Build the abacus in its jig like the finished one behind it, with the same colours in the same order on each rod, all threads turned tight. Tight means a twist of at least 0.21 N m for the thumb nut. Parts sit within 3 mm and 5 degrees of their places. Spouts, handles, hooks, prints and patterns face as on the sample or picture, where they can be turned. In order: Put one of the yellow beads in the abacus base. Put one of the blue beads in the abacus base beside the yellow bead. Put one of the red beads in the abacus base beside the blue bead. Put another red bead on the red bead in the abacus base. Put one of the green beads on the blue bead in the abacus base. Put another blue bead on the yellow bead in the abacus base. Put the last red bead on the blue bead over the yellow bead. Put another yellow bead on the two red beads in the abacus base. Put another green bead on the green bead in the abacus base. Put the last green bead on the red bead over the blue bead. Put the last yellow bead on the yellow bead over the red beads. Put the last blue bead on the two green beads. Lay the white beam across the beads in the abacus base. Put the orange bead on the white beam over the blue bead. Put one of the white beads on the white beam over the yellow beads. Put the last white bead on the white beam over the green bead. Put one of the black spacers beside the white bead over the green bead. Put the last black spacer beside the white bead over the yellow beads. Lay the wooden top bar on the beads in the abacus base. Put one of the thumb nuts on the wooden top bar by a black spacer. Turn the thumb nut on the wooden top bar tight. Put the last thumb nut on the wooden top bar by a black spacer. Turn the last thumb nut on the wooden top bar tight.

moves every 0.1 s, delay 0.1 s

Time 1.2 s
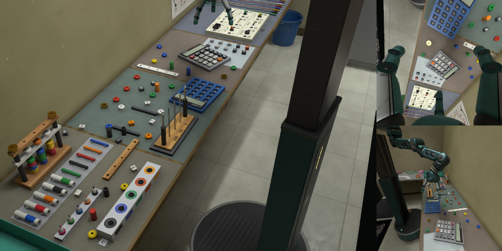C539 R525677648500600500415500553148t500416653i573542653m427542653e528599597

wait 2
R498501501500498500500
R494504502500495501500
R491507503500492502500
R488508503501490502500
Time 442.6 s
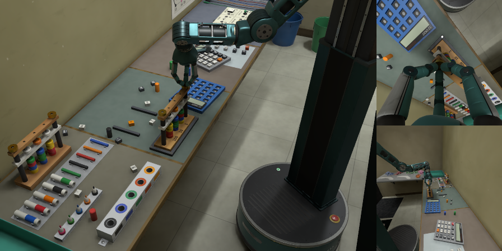C539 R497706567499600499467499406007t500488652i511506652m490506652e557641557

R501500500501529499500
R501499500501515499500t500498502m498501501
hold
hold
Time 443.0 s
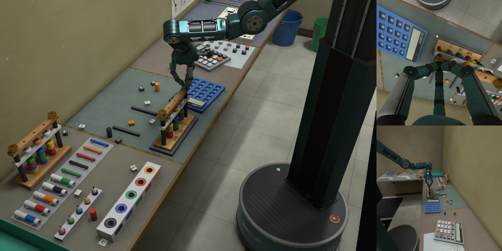C539 R497706567499600500443499418010t500488653i512507653m489507653e552637557

Ri499500500m500500499
R501500500500499500500t500496501i501501500m499501500
R500499500500492500500t500490500i506503500m494503500
R500498500500483500500t500486499i511506500m489506500
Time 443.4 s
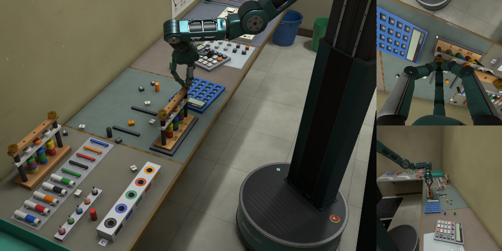C539 R497705567500600499446499416014t500484654i513507653m487507653e553638557

R500498500500470500500t500490499i510506500m490506500
R500499500500460500500
R501500500500454500500
R501500500500453500500
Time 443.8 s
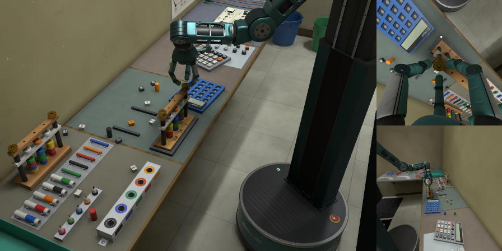C539 R497705567500600499494499400035t500474653i522513653m478513653e562645556

R500500500500453500500
R500500500500453500500
R500500501500453501500
R501500500500453501500
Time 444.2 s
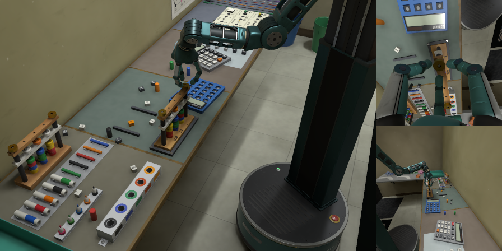C539 R497705567501600499558499418036t500474653i523513653m477513653e572652558

R501500500500454500500
R501500501500455500500
R500500501500464501500
R500501501500474501500
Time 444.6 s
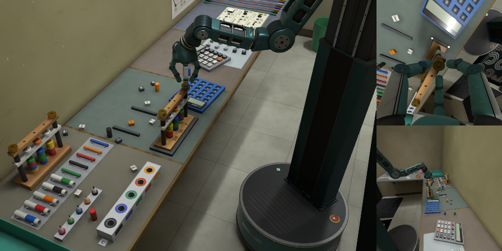C539 R497705567501600500594499466036t500474653i523513653m477513653e579655561

R500504500500487500500
R500508500500495500500
R500510500
R500509500
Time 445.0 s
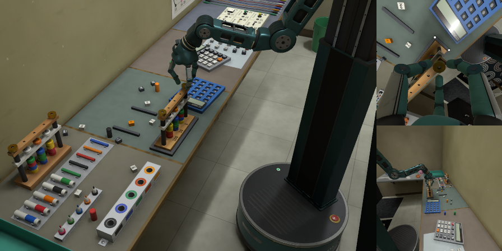C539 R497707567500600500598500478036t500474653i523513653m477513653e580656562

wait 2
R500500500
hold
Rt500504500i497498500m503498500
Rt500506500i495497500m505497500
